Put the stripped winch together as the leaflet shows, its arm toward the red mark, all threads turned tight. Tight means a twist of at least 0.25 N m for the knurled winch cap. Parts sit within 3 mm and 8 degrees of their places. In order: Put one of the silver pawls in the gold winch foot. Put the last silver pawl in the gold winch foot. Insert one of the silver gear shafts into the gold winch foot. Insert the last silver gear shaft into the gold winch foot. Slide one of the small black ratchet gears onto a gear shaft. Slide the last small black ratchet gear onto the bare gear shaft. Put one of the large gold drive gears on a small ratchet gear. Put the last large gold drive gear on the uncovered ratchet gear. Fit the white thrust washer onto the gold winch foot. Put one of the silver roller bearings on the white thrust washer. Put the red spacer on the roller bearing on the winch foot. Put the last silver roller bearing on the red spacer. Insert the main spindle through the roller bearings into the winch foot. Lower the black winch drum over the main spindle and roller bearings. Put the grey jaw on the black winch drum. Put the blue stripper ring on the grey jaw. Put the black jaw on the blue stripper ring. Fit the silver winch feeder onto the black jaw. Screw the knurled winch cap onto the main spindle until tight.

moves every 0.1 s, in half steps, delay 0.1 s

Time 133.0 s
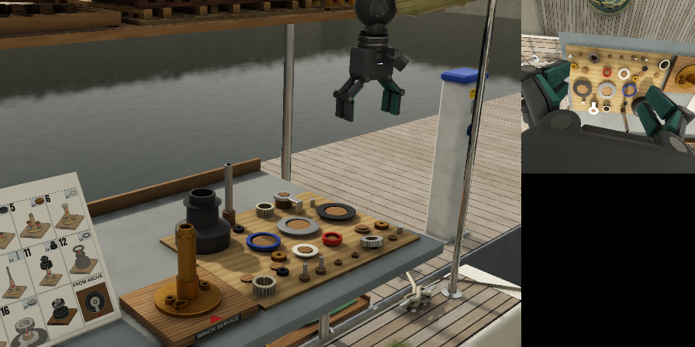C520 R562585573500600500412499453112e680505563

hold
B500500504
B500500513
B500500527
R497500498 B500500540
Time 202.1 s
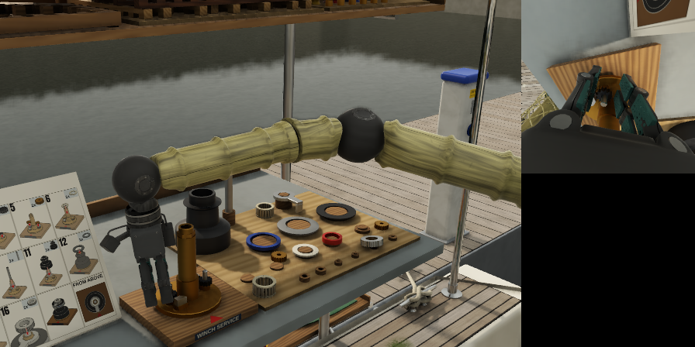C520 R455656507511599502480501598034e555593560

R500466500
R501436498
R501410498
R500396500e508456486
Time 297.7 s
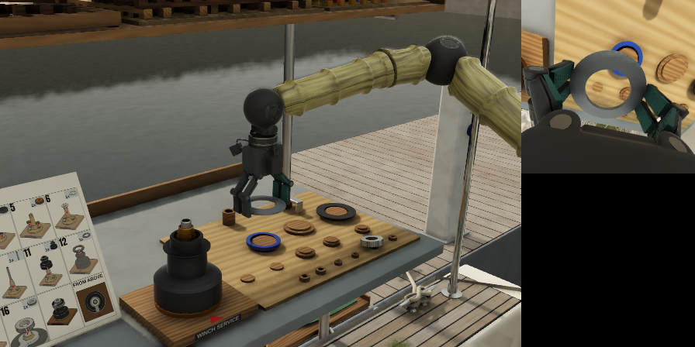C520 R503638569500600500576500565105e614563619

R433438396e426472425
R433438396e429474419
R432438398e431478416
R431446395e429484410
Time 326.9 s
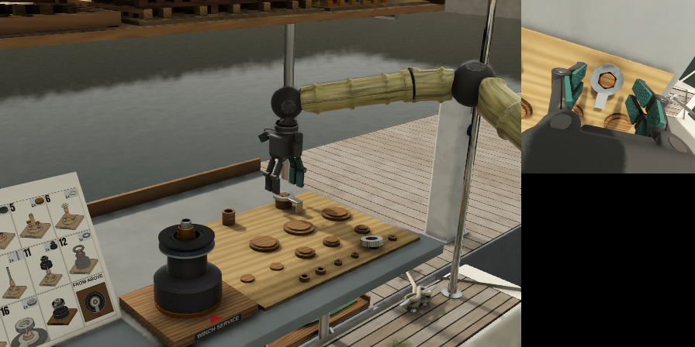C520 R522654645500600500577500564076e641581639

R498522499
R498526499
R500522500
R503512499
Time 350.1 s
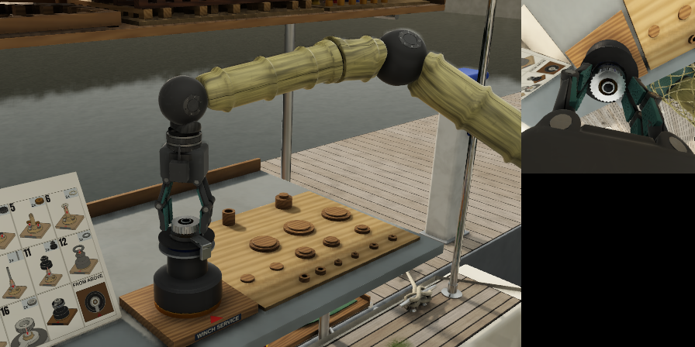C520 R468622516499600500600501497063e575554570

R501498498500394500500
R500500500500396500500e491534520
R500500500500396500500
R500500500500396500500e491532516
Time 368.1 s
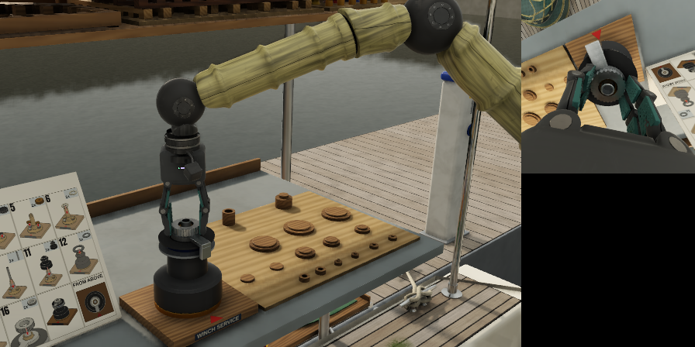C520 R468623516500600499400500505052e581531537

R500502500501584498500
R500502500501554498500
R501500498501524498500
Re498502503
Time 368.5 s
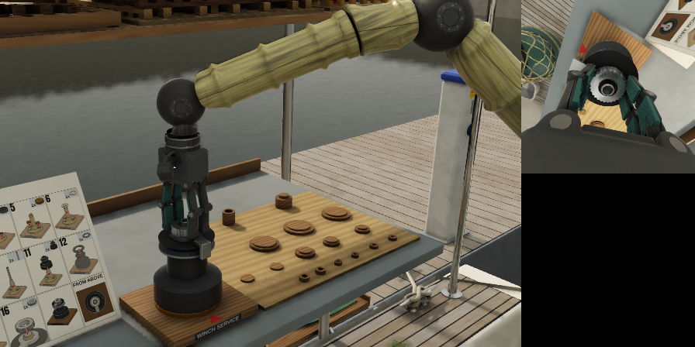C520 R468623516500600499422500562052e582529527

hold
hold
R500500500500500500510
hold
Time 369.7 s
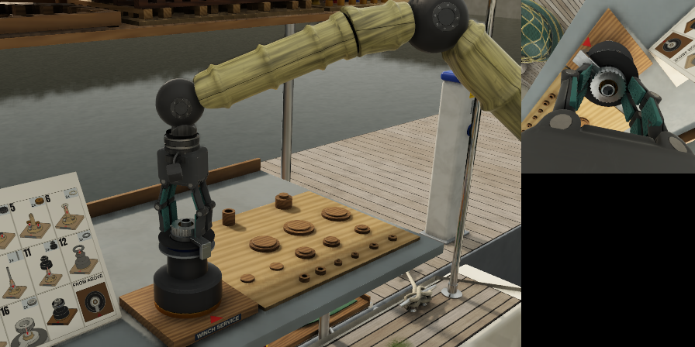C520 R468623516501600499404501529062e581530532

R500500500500390500500
R500500500500390500500e492522558
R501500498500390500500
R500498500498390499500
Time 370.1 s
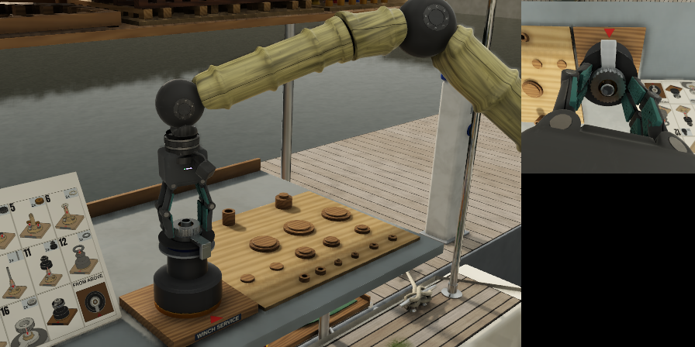C520 R468623516501600501414501450062e580534544

R500500500498390499500e491530551
R500500500500388500500
R499502502500388500500e493530544
R501500498498390499500
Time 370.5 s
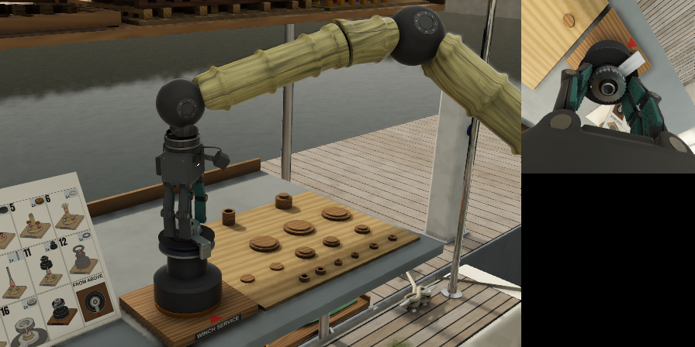C520 R468623516500600501480501402062e578540554

R501500498498390499500e492534542
R500500500500402500500
R500500500500420500481
R501500498500448500500e495518520
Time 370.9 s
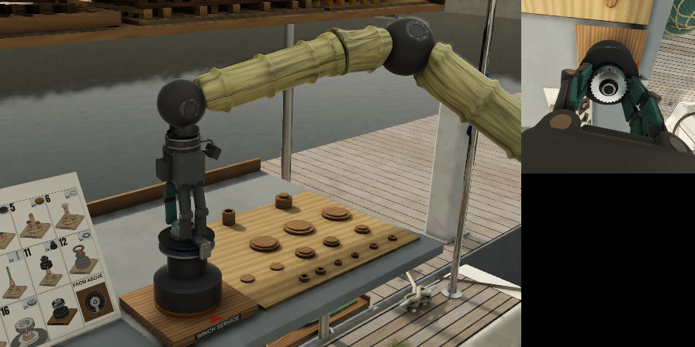C520 R468624516500600501553501415062e577547563

R501498498500478500500
R500500500
hold
R500500500500518500500
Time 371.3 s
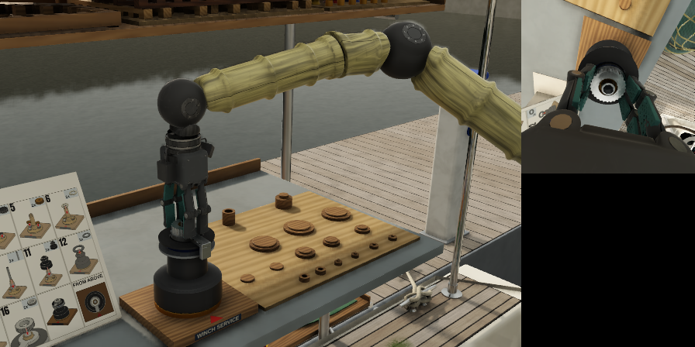C520 R468623516500600501566501425052e576549565

R500500500500544500500
R500500500500574500500
R500500500500596500500e506474469
R500502500500608500500
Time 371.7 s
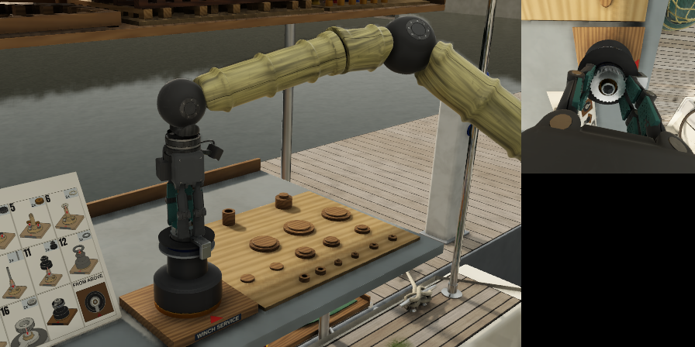C520 R468623516500600501532501405052e577546562

R500502500500610500500e507470460
R500502500500610500500
R500502500501610498500e507472456
R501502498503610499500
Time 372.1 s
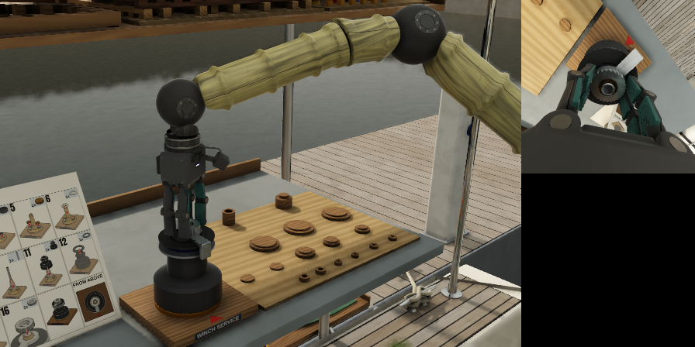C520 R468623516500600500452500412052e579539554

R501502498503610499500e507476448
R501502498503612499500
R501502498501612498500
R499502497501610498500e502482441
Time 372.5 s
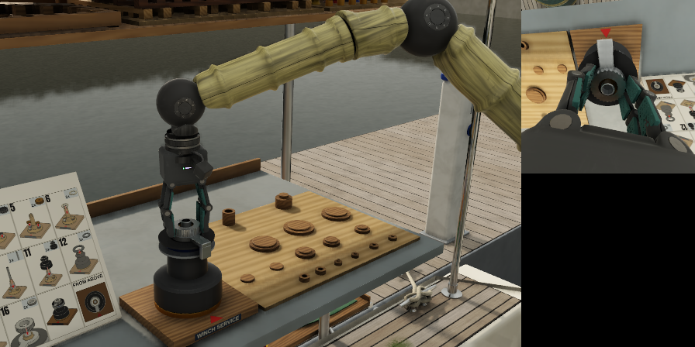C520 R468623516500600499403500477052e580534543

R499502497502610497500
R499502497502598497500e500488444
R499502497502580497500
R499502497501554498500
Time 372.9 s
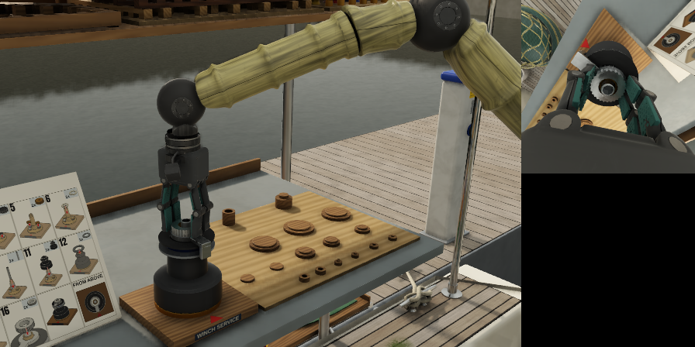C520 R468623516500600499413500549052e582530531

R499502497501528498500
hold
R503502502500504500500
hold
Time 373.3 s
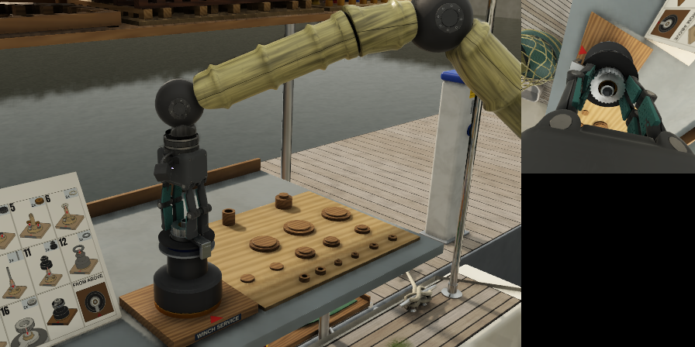C520 R468623515500600500423501563053e581529527

R503502502500502500510
hold
hold
hold
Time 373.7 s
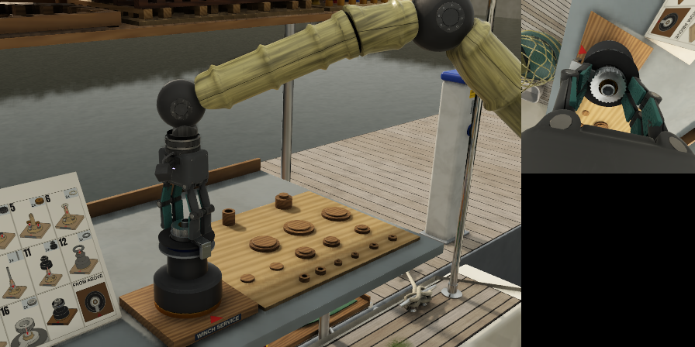C520 R468624516500600499423501564063e582529527

hold
R499500497500482500500
R499500497500454500500e495510529
R498500499498436499500
R497498501498430499480
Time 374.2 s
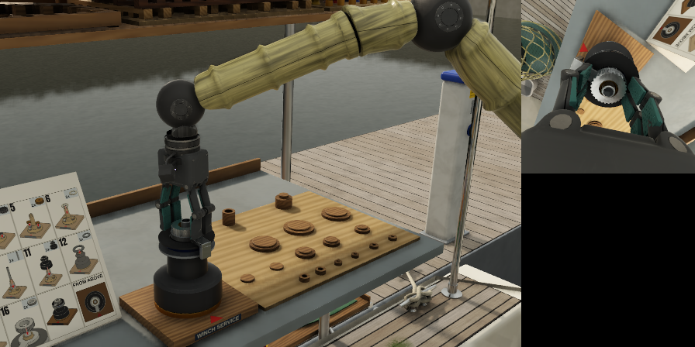C520 R468624515500600500414501551063e581530529

R498498499500448500500
R501500498500478500500
hold
R500500500
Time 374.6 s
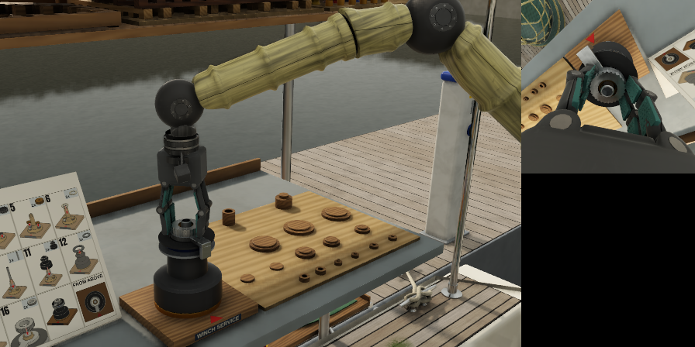C520 R468623515501600500402501518053e581531535

R500500500500516500500
R500500500500544500500e501494482
R499500502500570500500
R502500501500578500500
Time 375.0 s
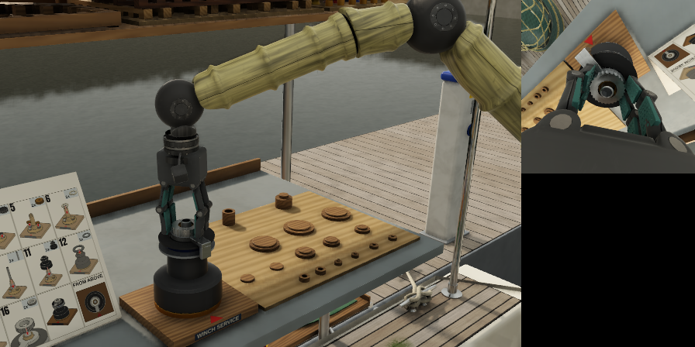C520 R468623515501600500404501530053e581531533

R499500497500556500500
R499500497501528498500
R499500497
R501500498500504500500
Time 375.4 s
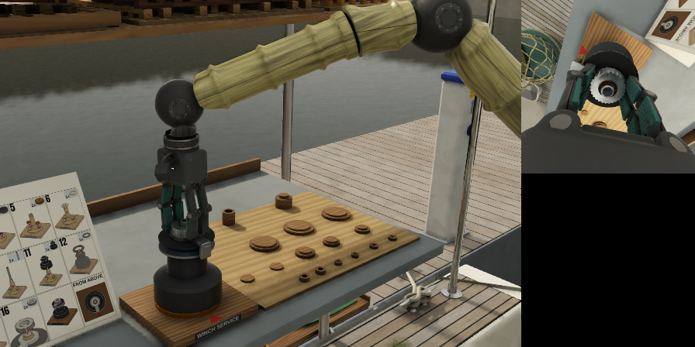C520 R468623515501600499422501563053e581529527

R502500501500502500510
hold
hold
hold
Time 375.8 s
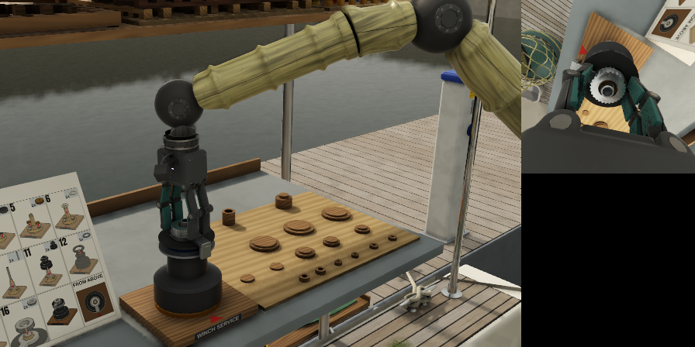C520 R468624516501600499423501564063e581529527

hold
R500500500500482500500e500502516
R500500500500454500500
R500500500500438500500
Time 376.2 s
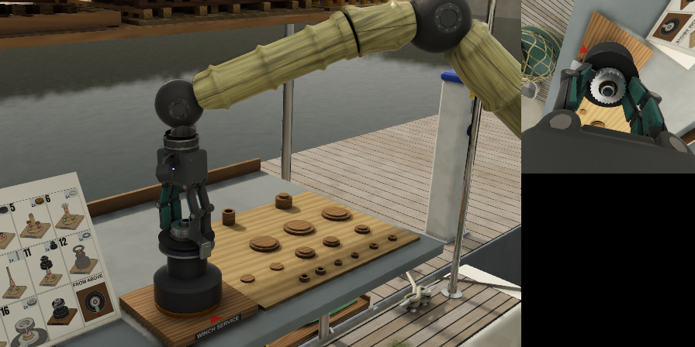C520 R468624515501600499417501556063e581530528

R500500500499432502480e497510540
R501500498499448502500
R502500501500476500500
hold
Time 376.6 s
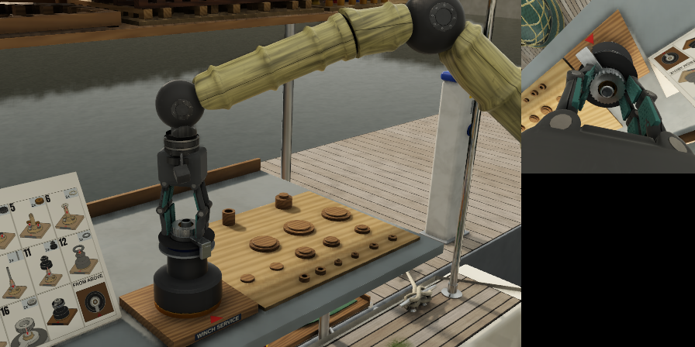C520 R468624515501600500402501518053e581531535

hold
R499500502500518500500
R499500502500546500500
R500500500501568498500e501492466
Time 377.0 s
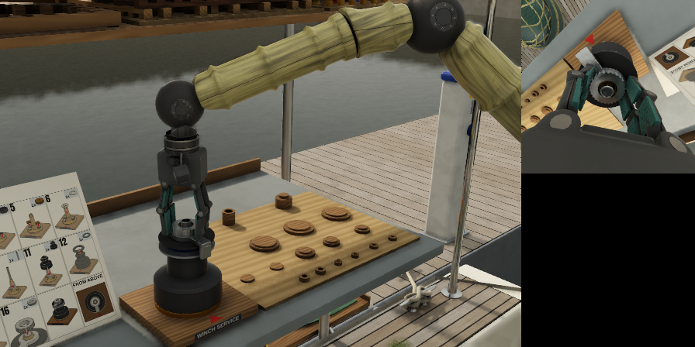C520 R468624515501600499403501525053e581531535

R501500498501574498500
R499500497500556500500
R498500496
R499500497500510500500
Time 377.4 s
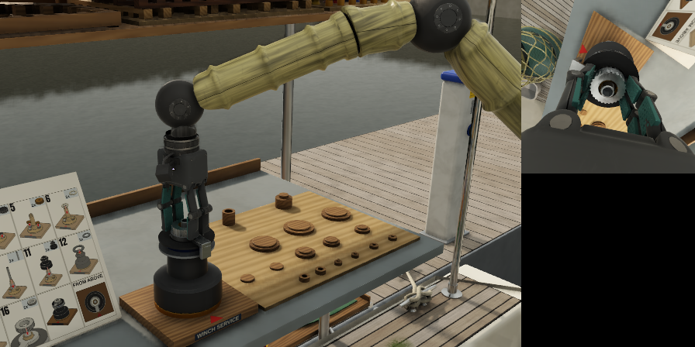C520 R468624515501600499422501562053e581530528

hold
R501500498500504500517
hold
hold
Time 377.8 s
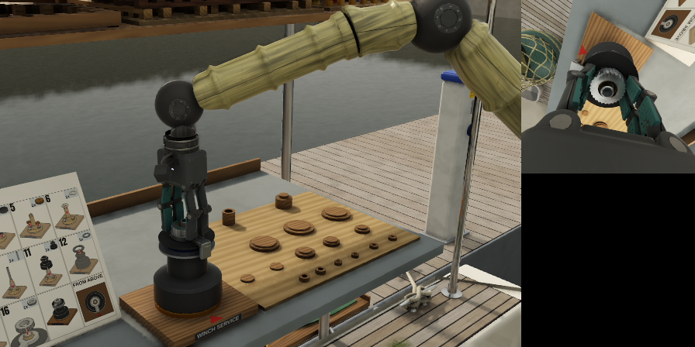C520 R468624515501600499423501563056e581530527

hold
R499498502
R499492502
R502480501
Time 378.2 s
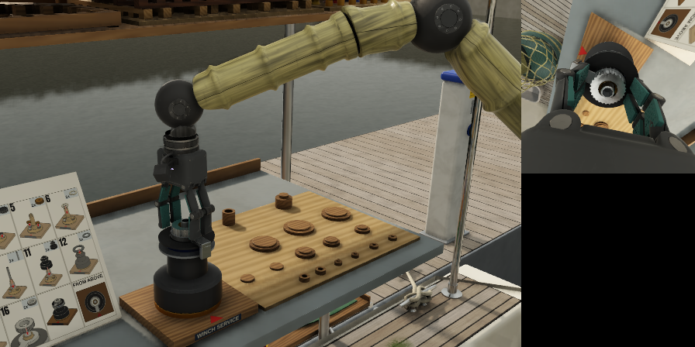C520 R467623515501600499423501564070e581529527

R504458500
R507438500
R522434501e530472504
R543446502e544458507
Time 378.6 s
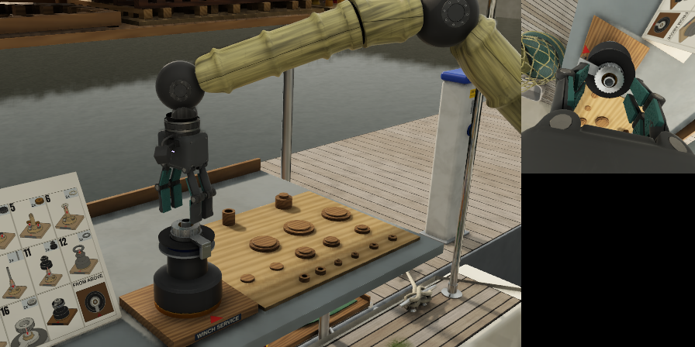C520 R469613515500600499423501564070e584527526

R571464504e564444509
R597476503e583432509
R609486503e589434510
R605488503e584442507
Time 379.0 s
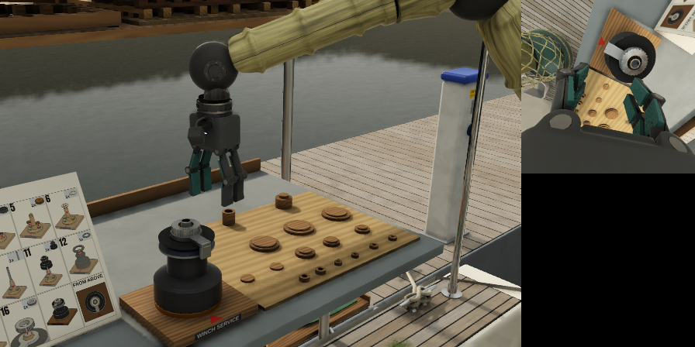C520 R486607516500600499423501564070e597515528

R586492504e570456506
R562494504e552470507
R543498502e534482506
R527498502e520490502
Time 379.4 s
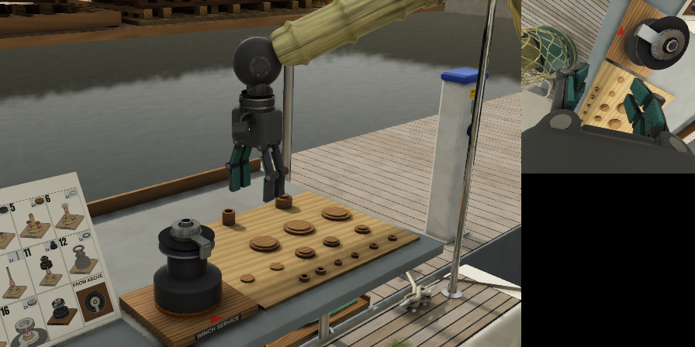C520 R502605517500600499423501564070e613505530

R513500501e509494501
Re502498501
hold
hold
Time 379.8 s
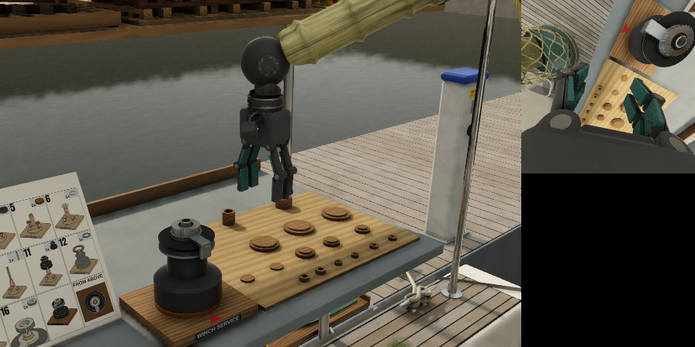C520 R505605517501600499423501564070e616503530

hold
R501498498
hold
hold
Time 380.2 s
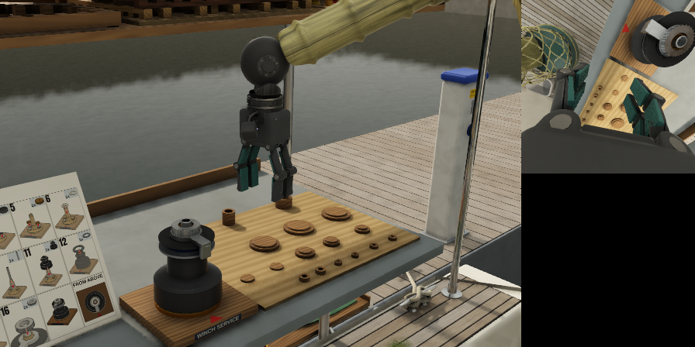C520 R505605517501600499423501564070e616503530

hold
hold
hold
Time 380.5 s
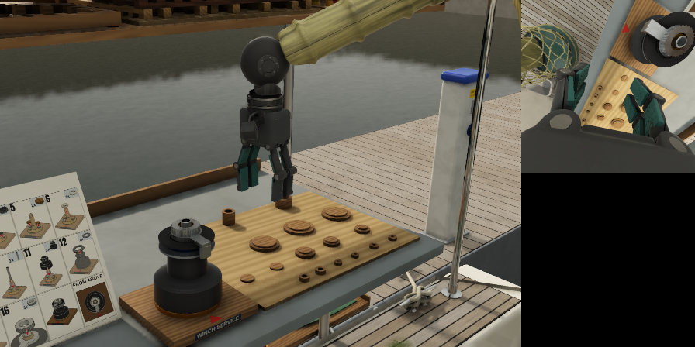C520 R505605517501600499423501564070e616503530

R500500500
done
